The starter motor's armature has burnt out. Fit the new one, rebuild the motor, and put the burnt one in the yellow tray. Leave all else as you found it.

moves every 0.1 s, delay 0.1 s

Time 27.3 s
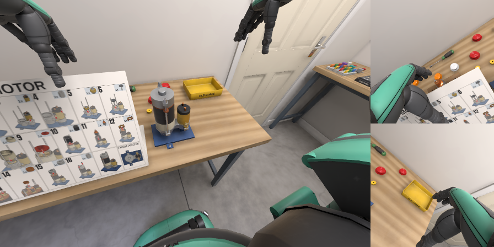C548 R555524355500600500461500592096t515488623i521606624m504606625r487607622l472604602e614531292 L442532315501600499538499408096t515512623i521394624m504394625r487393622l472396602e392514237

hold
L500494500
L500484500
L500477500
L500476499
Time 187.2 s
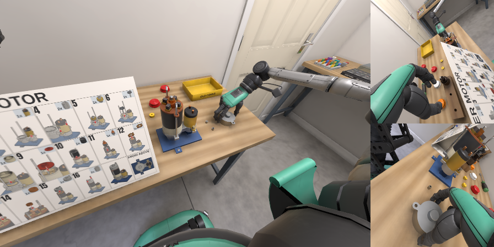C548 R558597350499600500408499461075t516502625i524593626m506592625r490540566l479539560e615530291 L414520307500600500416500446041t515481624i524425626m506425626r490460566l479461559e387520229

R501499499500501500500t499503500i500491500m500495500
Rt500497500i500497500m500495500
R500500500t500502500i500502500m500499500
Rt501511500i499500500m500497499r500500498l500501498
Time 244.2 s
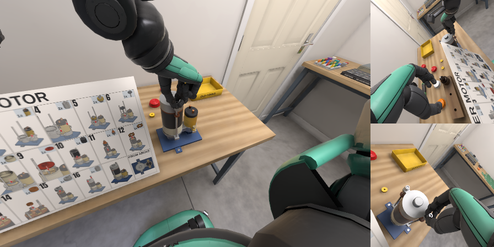C548 R502550312499600500586501551000t515539624i524554626m506553624r490543556l478542551e561479298 L414520307500600500416500446041t515481624i524425626m506425626r490460566l479461559e387520230

R500501501499556498500e466486485
R500501500499553499500e460474465
R500500500499544500500e459473455
R500499500500525500500i499496499m500498500
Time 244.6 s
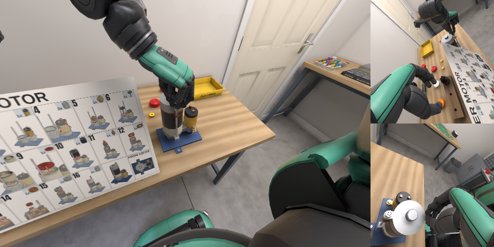C548 R502550312500600500598500479000t515538624i524554625m506553624r490543556l478542551e546470285 L414520307500600500416500446041t515481624i524425626m506425626r490460566l479461559e387520230

Re490496490
hold
hold
Rt500508498i499497499m500498499
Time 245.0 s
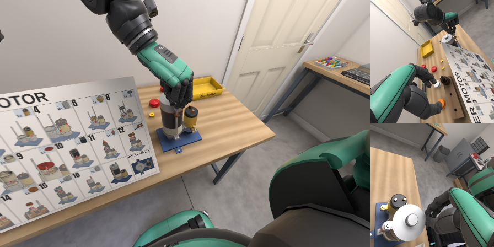C548 R502550313500600500596500472000t515538624i524554626m506553625r490543556l478542551e543469283 L414520307500600500416500446041t515481624i524425626m506425626r490460566l479461559e387520230

R500500500499498500500t500501500i500499500m500500499
R500499500499490500500t500499500i500501500m500501500e507502506
R501499499499479500500t500499500i500502500m500502500e517506515
R501498499500463500500t500498499i500503499m500503500e527511522
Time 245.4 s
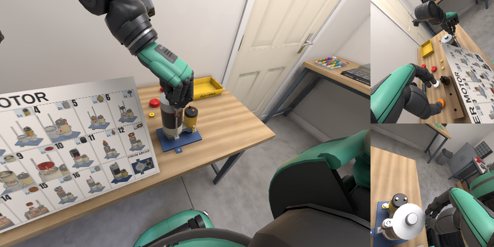C548 R502549312500600500599500487003t515536625i524555626m506554625r490543556l478542551e547470286 L414520307500600500416500446041t515481624i524425626m506425626r490460566l479461559e387520230

R501497499500450501500t500498499i500503500m500503500
R500498499500444501500t500495499i500507500m500507500r500499502l500499501e533505509
R500498498500443500500t500495500i500505500r500497503l501497503e538509511
R500499498501442500500t500497501m500504501r500498506l500498505e545519518
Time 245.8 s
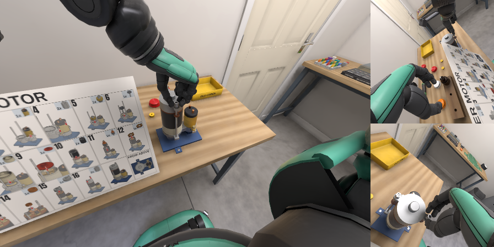C548 R502549312500600499580500560015t515531624i524561626m506561625r490541558l478540553e561474291 L414520307500600500416500446041t515481624i524425626m506425626r490460566l479461559e387520230

R501500500501442500500t500500501r500499504l500499503e551526518
R501499501500443501500r500500503l500500502e556534516
R501499501500443501500r500500502l501500502
R501499500501443501500r500500502
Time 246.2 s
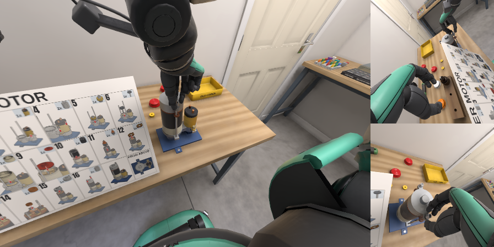C548 R502548312500600499508501600016t515531625i524562625m506562626r490540563l478539556e584487298 L414520307500600500416500446041t515481624i524425626m506425626r490460566l479461559e387520229

R501500500501443500500r500500502e556544496
R501500501500443500500r500500502l500500502
R501500501500444500500r500500502
R500500502500446501500e528535492
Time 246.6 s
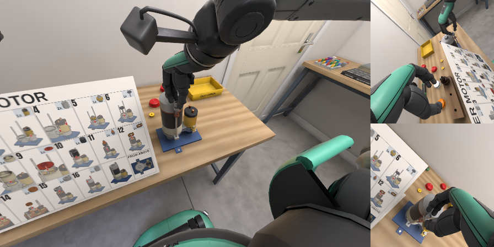C548 R502548312501600500431500573016t515531625i524562625m506562626r490540565l479539559e604506296 L414520307500600500416500446041t515481624i524425626m506425626r490460566l479461559e387520230

R500500502499447501500
R500499502499448501500
R500500502499448501500
R499500502499446501500
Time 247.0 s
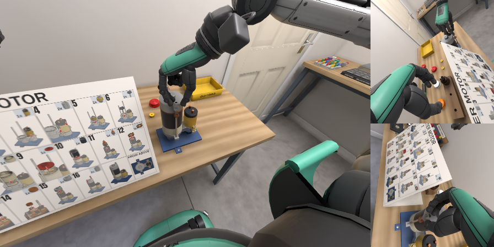C548 R502549313500600500400500504016t515531625i524562625m506562626r490540566l478539559e607514296 L414520307500600500416500446041t515481624i524425626m506425626r490460566l479461559e387520230

R499500501500444500500
R498500500500442500500
R498500500499442500500
R498500500499442500500e454495526
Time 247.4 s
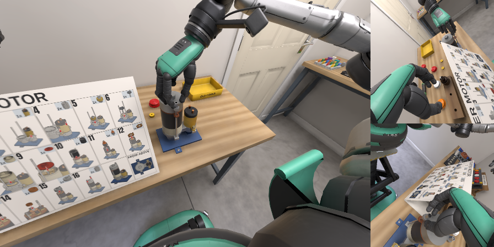C548 R502548313500600500429500429016t515531625i524562625m506562626r490540566l479539559e594514307 L414520307500600500416500446041t515481624i524425626m506425626r490460566l479461559e387520229

R499500500500442500500
R499500499500441500500
R499501499500441500500e451494514
R499503499501442500500e455491509
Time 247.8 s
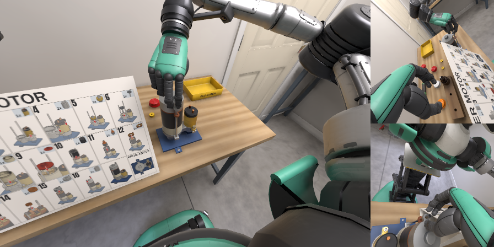C548 R502548313499600499496499400016t515531625i524562625m506562626r490540566l478539559e579513314 L414520307500600500416500446041t515481624i524425626m506425626r490460566l479461559e387520229

R499503499501442499500e460474499
R500501499501454499500e470463491
R501500500501477499500
hold
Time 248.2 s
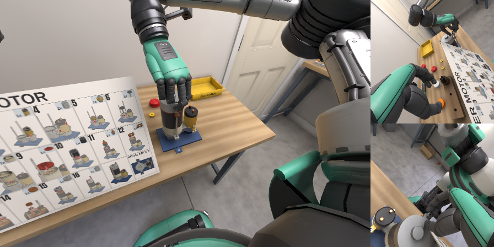C548 R501549312500600499564499423016t515531625i524562625m506562626r490540566l479539559e563503314 L414520307500600500416500446041t515481624i524425626m506425626r490460566l479461559e387520230

hold
hold
hold
hold
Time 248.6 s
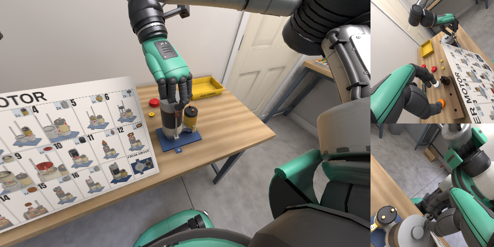C548 R501549313500600499564500423016t515531625i524562625m506562626r490540566l479539559e562503313 L414520307500600500416500446041t515481624i524425626m506425626r490460566l479461559e387520229

R499500498
hold
hold
hold
Rt500507500i500495500m500495500
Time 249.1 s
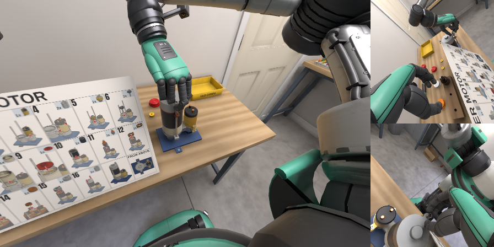C548 R501549312500600500564500423016t515531625i524562625m506562626r490540566l479539559e562503313 L414520307500600500416500446041t515481624i524425626m506425626r490460566l479461559e387520229

R501499500500501500500
Rt500507500i500494500m500494500
R500500501500501500500i500494500m500494500
R500500500500502500500t501502499i500494500m500494500
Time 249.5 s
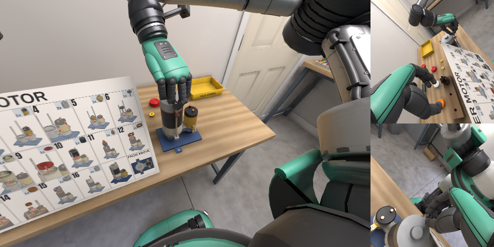C548 R501549312500600500563500422004t514537626i524557626m506555626r490540566l479539559e563503313 L414520307500600500416500446041t515481624i524425626m506425626r490460566l479461559e387520229

R500500500500505500500t501506498i499497499m500499499
R500500500500519500500t501511497i498496498m500499498r500500499l500500499e510498498
R501500500500535500500t502516495i498494497m500498498r500500497l501500497
R501499500500548500500i498493497m500497498e532499494
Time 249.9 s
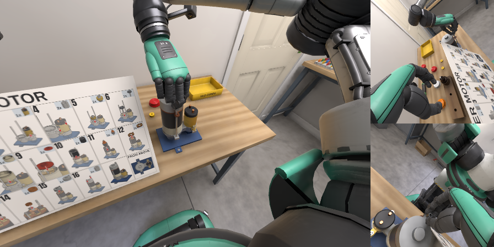C548 R501549313500600500539500408001t514539625i524556626m506553625r490540565l479539558e567503313 L414520307500600500416500446041t515481624i524425626m506425626r490460566l479461559e387520229

R501499499500556500500r500500497l501501497
R501499499500560500500m500496498r500500497e548502486
R501499499500561500500t503509497i499495498m500498499r500500497l500500498e552511484
R501499499500561500500t503510497r500500497l500500498
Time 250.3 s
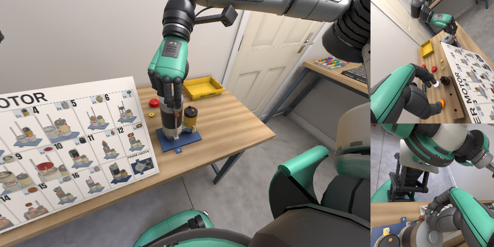C548 R502550313501600500457501410000t513540625i524555626m506554625r490540561l479540555e586505308 L414520307500600500416500446041t515481624i524425626m506425626r490460566l479461559e387520229

R501499499500561501500t504512497i498494498m500497499r500500497l500500498e549509474
R500499499500560501500t504513496l500501498
R500499499500558501500i498493497m500496498r500501498l500501498
R499499499500553501500e525500476
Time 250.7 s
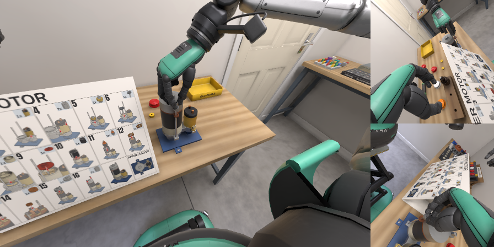C548 R502550313500600500403500475000t514540625i524556626m506554625r490540558l479541552e604508297 L414520307500600500416500446041t515481624i524425626m506425626r490460566l479461559e386520230

R498499499500549500500l500501499
R498499499499548500500r499501499e508499491
R499499499500548500500e500503501
R499499499500549499500e491494507
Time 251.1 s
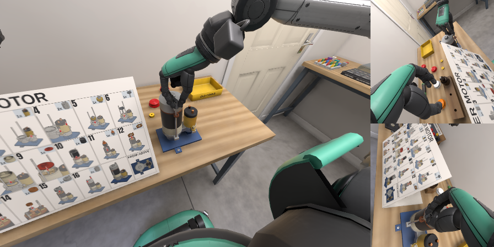C548 R502550312500600500410500544000t514540625i524555625m506554625r490541557l478541551e608508292 L414520307500600500416500446041t515481624i524425626m506425626r490460566l479461559e387520229

R498499499500551499500i498494498r500502499
R498499499500554499500
R498499499500557499500e454459513
R498499500500559499500e442463516
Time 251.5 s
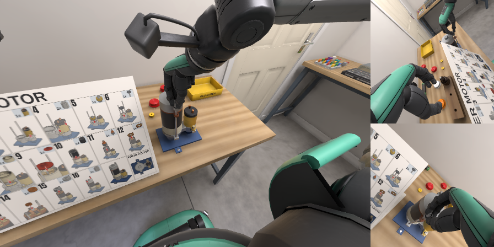C548 R502550312499600499457500590000t514540625i524556625m506554625r490543556l478542551e601500295 L414520307500600500416500446041t515481624i524425626m506425626r490460566l479461559e387520230

R498499501500561499500
R498499501500561498500e435466504
R498499501500562498500e438470497
R499499501500562498500
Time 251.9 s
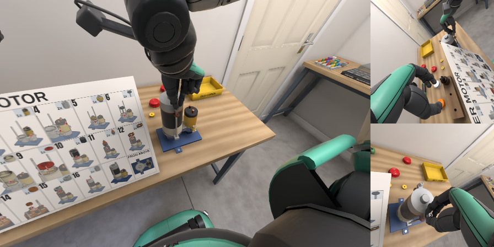C548 R502550312499600500542501591000t514540625i524555625m506554625r490543556l478542551e578485299 L414520307500600500416500446041t515481624i524425626m506425626r490460566l479461559e387520230

R500500501500561498500e452485494
R500500502499561498500t505513495i498493497e460488492
R500499501499559499500e466488488
R500500500499553498500e462476468
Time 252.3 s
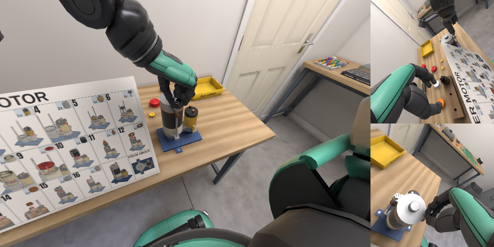C548 R502550312500600500599500515000t514539625i524555625m506553624r490543556l478542551e555477296 L414520307500600500416500446041t515481624i524425626m506425626r490460566l479461559e387520230

R501499501499545499500e457470453
R500498501500528500500i498494498m500498499e470481465
hold
hold
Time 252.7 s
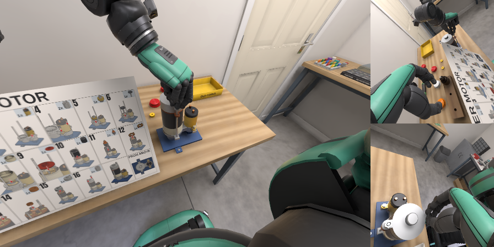C548 R502550313500600500596500472000t515540624i524555625m507554625r490543556l478542551e544469283 L414520307500600500416500446041t515481624i524425626m506425626r490460566l479461559e387520230

hold
Rt502509497i499495498m500498499
R501498500500498499500t501503500i500499500m500499500
R501498500500490499500t500499500i500501500m500501500e507502506
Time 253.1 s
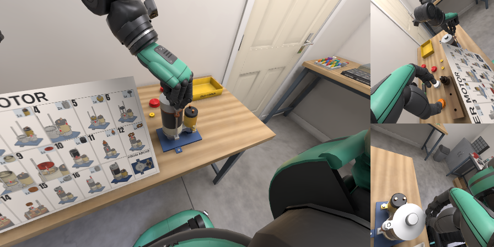C548 R501550313500600500596500473001t515539625i524555625m506554625r490543556l478542551e543469283 L414520307500600500416500446041t515481624i524425626m506425626r490460566l479461559e387520230

R501497499500479500500t500499500i500502500m500502500e517506515
R501497499500463500500t500499499i500502500m500503500e528510522
R501497500500450500500t500498499i500503500m500503500
R501498499500444500500t500495499i500505500m500506500r500499502l500499501e533505509
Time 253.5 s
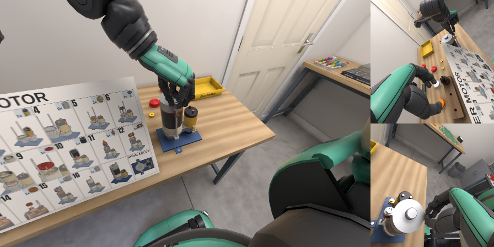C548 R502549312500600500598500522007t515535625i524558625m506557625r490543556l478542551e553472289 L414520307500600500416500446041t515481624i524425626m506425626r490460566l479461559e387520229

R501498498500442500500t500495499m500506500r500498504e540509511
R500499498500442501500t500496500m500504500r500497505l501498505e547520518
R500500500500443501500t500499500r500499506l501499504e551526518
R501500501501443501500e555534516
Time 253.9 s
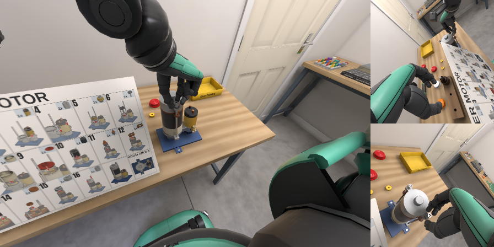C548 R502549312500600499548501588016t515531624i524562625m506562625r490540561l479539555e572479296 L414520307500600500416500446041t515481624i524425626m506425626r490460566l479461559e387520230

R501499501501442500500r500500504l500500502
R501499500501442500500r500500502
R501499500500443501500r500500502l500500502e557544495
R501500500500444501500
